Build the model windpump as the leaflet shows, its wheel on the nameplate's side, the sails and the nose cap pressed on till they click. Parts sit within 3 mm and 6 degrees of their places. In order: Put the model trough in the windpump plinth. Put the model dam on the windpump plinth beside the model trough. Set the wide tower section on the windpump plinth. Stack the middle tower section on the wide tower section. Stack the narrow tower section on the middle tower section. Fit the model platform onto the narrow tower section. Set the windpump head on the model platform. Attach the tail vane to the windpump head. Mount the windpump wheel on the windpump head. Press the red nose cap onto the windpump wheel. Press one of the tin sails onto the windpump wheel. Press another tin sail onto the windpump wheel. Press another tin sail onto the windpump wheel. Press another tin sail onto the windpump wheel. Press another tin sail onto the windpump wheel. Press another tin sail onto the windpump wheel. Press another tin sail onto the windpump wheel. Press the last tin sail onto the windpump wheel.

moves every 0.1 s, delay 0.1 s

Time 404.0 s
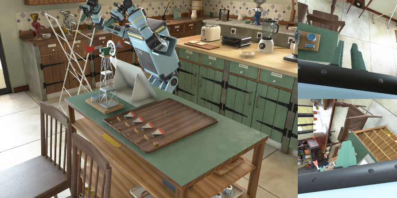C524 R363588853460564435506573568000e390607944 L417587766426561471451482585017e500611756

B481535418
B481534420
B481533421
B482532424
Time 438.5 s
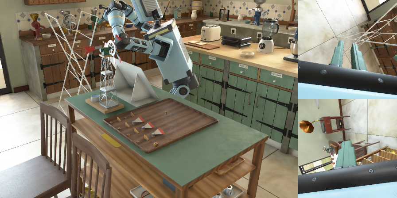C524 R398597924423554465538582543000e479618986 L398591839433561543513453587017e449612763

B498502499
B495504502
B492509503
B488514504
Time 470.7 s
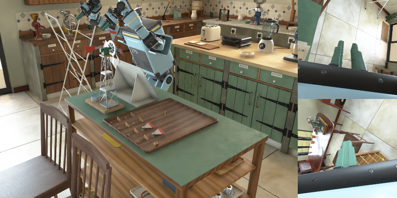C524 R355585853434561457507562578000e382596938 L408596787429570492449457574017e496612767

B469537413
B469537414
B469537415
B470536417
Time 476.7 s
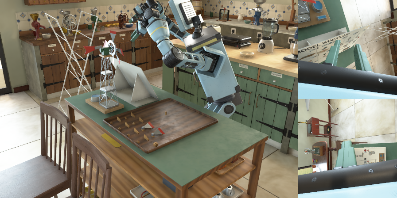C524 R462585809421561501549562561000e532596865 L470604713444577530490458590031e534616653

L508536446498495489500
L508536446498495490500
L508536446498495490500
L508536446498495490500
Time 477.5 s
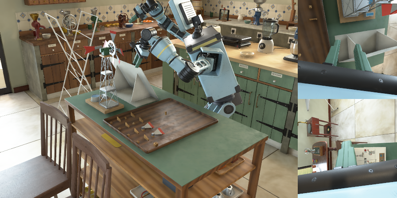C524 R462585809421561501549562561000e532596865 L478635667466592519466469589031e555630634

L508537447497495491500
L508537447497495491500
L508538447497494492500e518504492
L508538448497494492500
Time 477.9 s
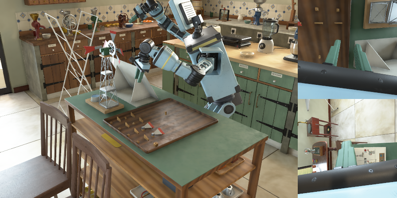C524 R462585809421561501549562561000e532596865 L481651644477597513455478587031e562633630

L508539449496495492500
L507541451496495491500
L507543452496495492500
L507545454496494492500
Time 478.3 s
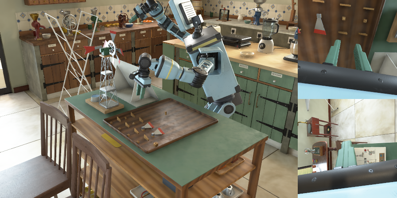C524 R462585809421561501549562561000e532596865 L485669622489599507447488584031e564636630

L506547457496494492500
L505548464496495492500
L503543475496496494500
L501535487
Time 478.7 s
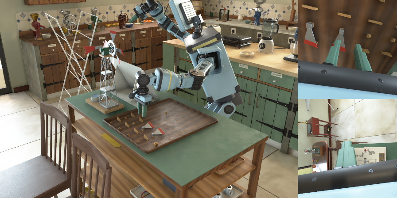C524 R461585809421561501549562561000e532596865 L487689607500600501440499580031e560640631

L500519495499499499500
L500506499
hold
hold
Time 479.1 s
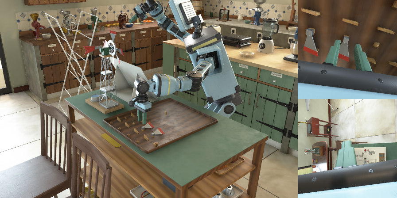C524 R462585809421561501549562561000e532596865 L487694605501600500439500579031e560642632

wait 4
L499500501
hold
hold
hold
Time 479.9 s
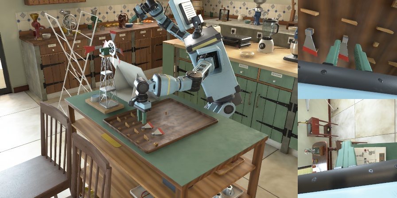C524 R462585809421561501549562561000e532596865 L487694606501600500439500580031e560642632

L502512498
L503523496
L503525496
L501519499
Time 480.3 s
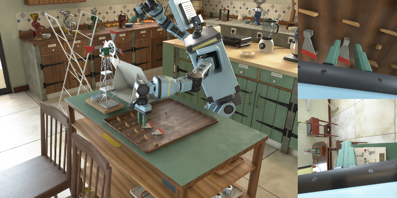C524 R462585809421561501549562561000e532596865 L488700605501600500439500579031e560644632

L500510500
hold
L500500500
L500500500499500500469
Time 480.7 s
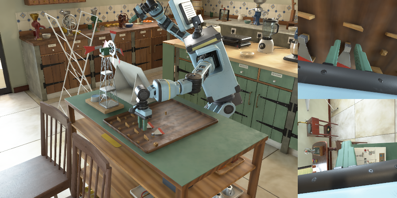C524 R462585809421561501549562561000e532596865 L488704605501600500439500580031e560645632

hold
hold
hold
hold
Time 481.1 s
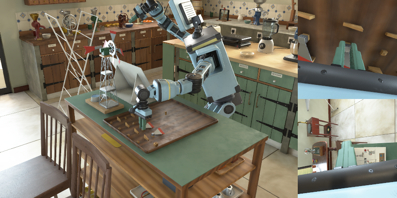C524 R462585809421561501549562561000e532596865 L488704605501600499439501580012e560645632

hold
R502495507493499501500 L500492500
R503490515486499502500 L500482500
R505485525481499502500 L501469503
R506483529479498501500 L501462509
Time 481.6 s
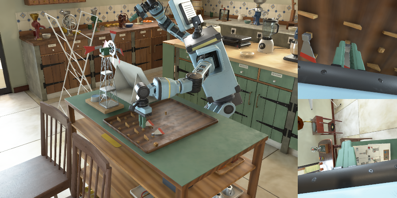C524 R463581815420559490547573550000e534599872 L488697605501600499439501580012e561643631

R505485525481498500500 L500456522
R503490516486498500500 L499454536501501501500
R501495507492499500500 L500456544501501503500
L500458547501500505500e510490496
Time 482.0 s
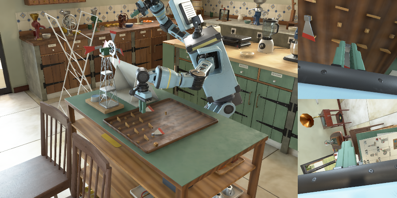C524 R464577823420555476546582535000e536603879 L488680616499600499440500580012e563639630

L501460550501500506500e507490497
L501460552502501506500e503491499
L502462553502501507500
L502462554503501507500
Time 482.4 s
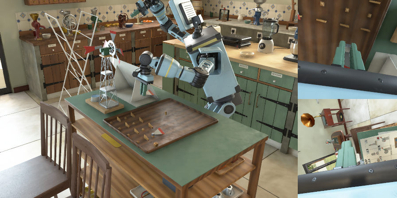C524 R464576823420555476546582534000e537603879 L488660640488599500441493580012e566634629

L502464554503501507500
L502464555504501507500
L503465556505501506500
L503466556505500506500
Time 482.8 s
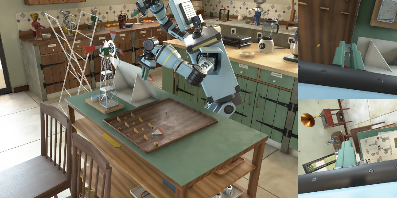C524 R464576823420555476546582534000e536603879 L489646660479598504443484580012e563633630

L502467557506500506500e478489511
L502468559507501505500e479482512
L502470559508501505500e478480514
L501471560508500505500e476483518
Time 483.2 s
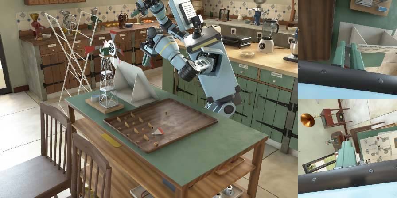C524 R464576822420555476546582534000e536603879 L490632685471595513445472579012e554627635

L500475560509500504500e473484522
L499475561510500503500
L498477562511499502500
L497480561512499502500
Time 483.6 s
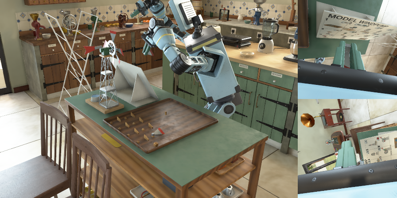C524 R464577823420555476546582534000e536603879 L490621711465590525446459574012e542620644

L496485551511499502500
L496489538509499502500
L498494520506499501500
hold
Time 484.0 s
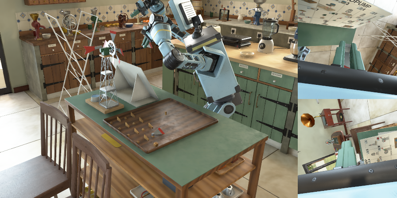C524 R464576823420555476546582534000e536603879 L489615731463585537446448566012e533616655

L500500500
hold
hold
B502498499
B505494496
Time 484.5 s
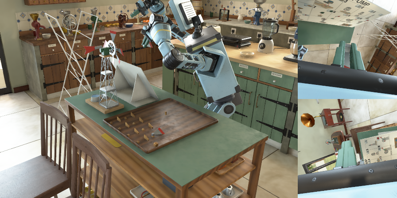C524 R464576823420555476546582534000e536603880 L489615732463585537446447565012e532616655

B510490493
B514486491
L498501502 B517482489
R499501501 B520478486
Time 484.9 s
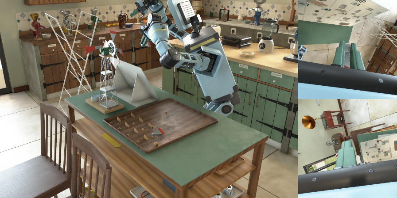C524 R461576830420555478547582533000e534603887 L484615739463585538447447567012e524616663

B523475483
B526472481
B529469480
B531466479
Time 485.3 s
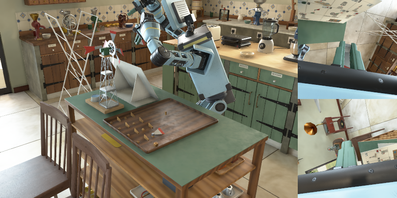C524 R456576847419555481548582531000e531603899 L474615754465585540450447569012e513616675

B533465477
B534463476
B535462475
B536461475
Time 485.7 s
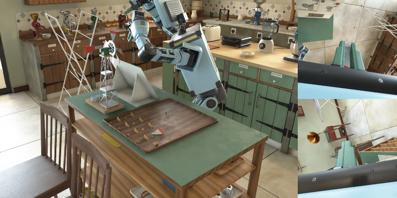C524 R447576877417555487550582527000e526603926 L458615783468585542456447572012e488616704

B536460475
B536460474
B535461475
B534463476
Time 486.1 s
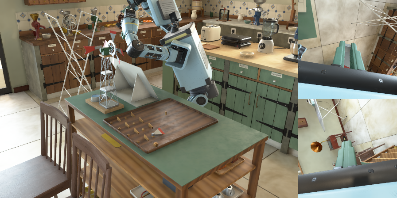C524 R441577903417555493552582524000e524603943 L446615809471585544461447575012e473616725

B533464477
B532466477
B530468479
B527471481
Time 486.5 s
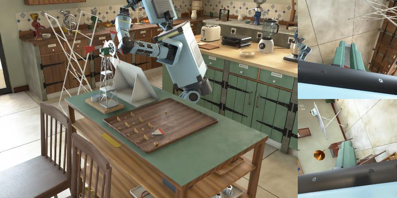C524 R438577931416555499554582520000e523603965 L436615837474585546466447578012e457616751

B524474483
B521477485
B518481488
B514485490
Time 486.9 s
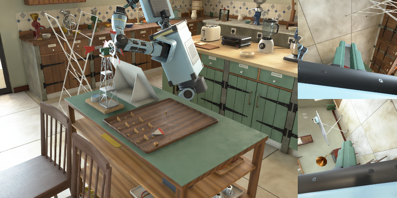C524 R436577954417555503555582517000e523603985 L429615860477585548471447580012e444616774

B511489493
B507493495
hold
B501499502
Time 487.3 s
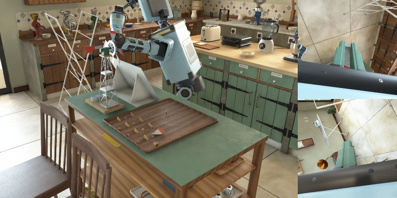C524 R436577962417555505555582515000e523603989 L426615868478585548472447580012e441616781

B502498507
B505495512
B508493516
B510491521
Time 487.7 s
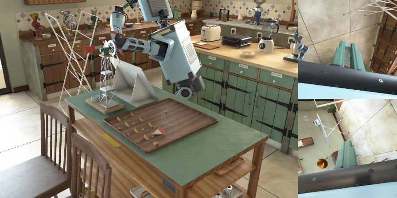C524 R433576960416555503555582517000e518603991 L426615866477585548470447579012e442616779

B511489526
B513487532
B516486536
B518484541
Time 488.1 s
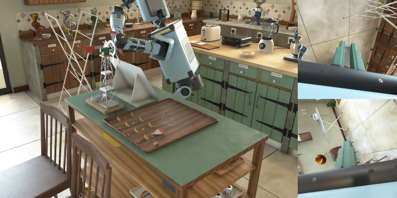C524 R422576956417555496553582522000e503603994 L423615861473585546464447577012e447616776

B520482545
B521481549
B523480553
B525478557
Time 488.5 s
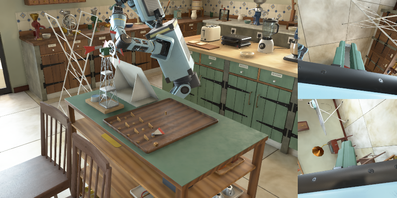C524 R405577947418555485550582529000e479603996 L419615854467585541453447571012e455616772

B527476561
B529475565
B530475568
B532474571
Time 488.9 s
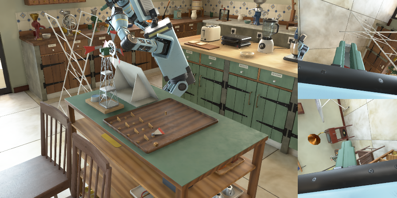C524 R384576932422555469543582537000e446603993 L415615843460585534441447561012e466616769

B533472574
B534471577
B535470579
B536470581
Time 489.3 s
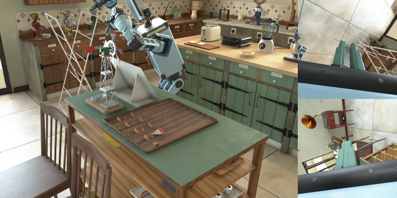C524 R363576908431555453534582546000e410603981 L413615828453585524429447546012e480616768

B537469582
B538469584
B538468586
B539468587
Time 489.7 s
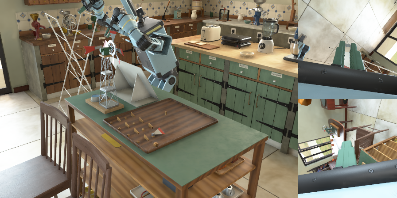C524 R347576877445555437522582553000e374603960 L415615812448585512420447527012e495616770

B540468587
B540467588
B539467588
B539468588
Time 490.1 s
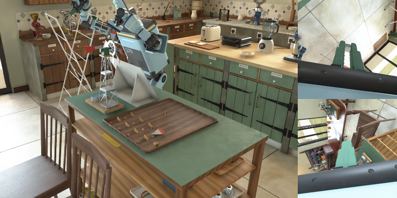C524 R338577841463555425507582557000e343603928 L421615796447585498415447505012e509616777

B539468587
B539468586
B538468585
B537469583
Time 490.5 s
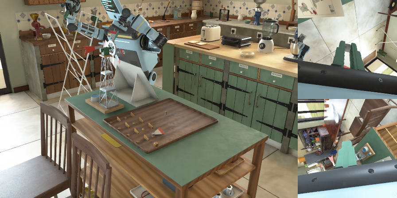C524 R340576805484555418492582557000e322603890 L432615783449585485417447483012e521616787

B536470582
B536470580
B535470578
B534472575
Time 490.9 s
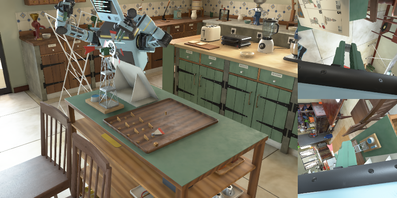C524 R350576772504555417478582553000e312603851 L444615773454585473423447463012e530616798

B532473573
B531474570
B529475567
B528476563
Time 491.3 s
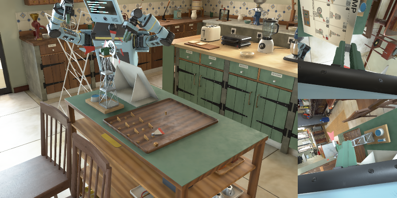C524 R365576746522555419467582547000e311603815 L457615767461585464433447448012e535616810

B526477559
B524478555
B522480552
B521482547
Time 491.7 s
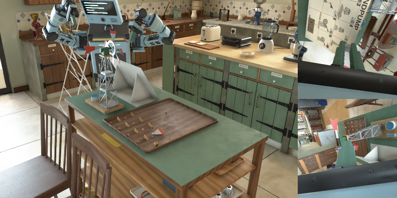C524 R381577727536555425460582541000e315603787 L467615764468585458443447437012e537616820

B519483543
B517485538
B514487534
B512489529
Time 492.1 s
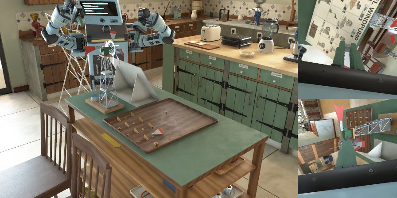C524 R394577715545555430455582536000e321603768 L475615763474585454451447430012e538616827

B510490525
B508492519
B506494514
B504496509
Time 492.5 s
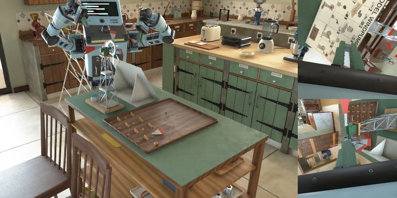C524 R402577710549555433453582532000e325603759 L480615763477585452456447427012e538616831

hold
hold
hold
hold
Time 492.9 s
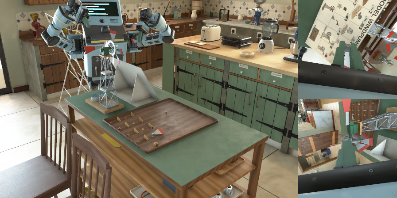C524 R403577709550555433452582532000e325603758 L481615763478585452457447427012e538616831

hold
R513510490506502500500 L492487492499502504500
R526520480511503500500 L482476483498503509500
R538528471514504500500 L470476470497504516500
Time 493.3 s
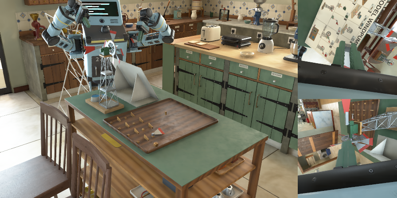C524 R407579707549559436453580537000e331603756 L478611762473583452458445428012e535615828

R542531469513505500500 L462483460496505522500
R538529476510504500500 L458491454495505526500
R529522485506503500500 L459495452494504529500
R515511493503501499500 L462497450493501532500
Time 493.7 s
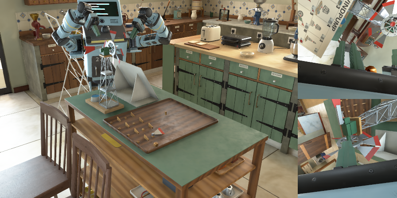C524 R423591696546570445455572553000e348603755 L462605744445567450474430434012e528621815

L468497450494498533500
R499500500 L475496450495496534500
L481495449495495533500
L485495446496493531500
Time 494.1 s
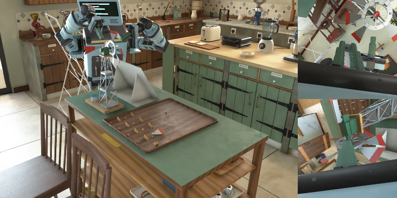C524 R425593695546570446456571555000e349604754 L449604723423531444512422439012e520636806

L486495446497492527500
L485497456498493519500
L485500469499496511500
L491500483499498505500
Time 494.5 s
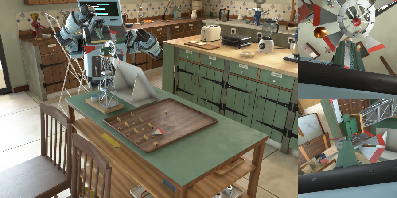C524 R425593695546570446456571555000e349604754 L443602703423503437543429444012e507642798

hold
R501500500
hold
hold
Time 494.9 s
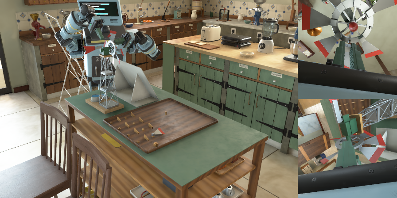C524 R426593695546570446456571555000e349604754 L441602700423500436545430445012e506643797

L499500500
hold
L499500501
hold
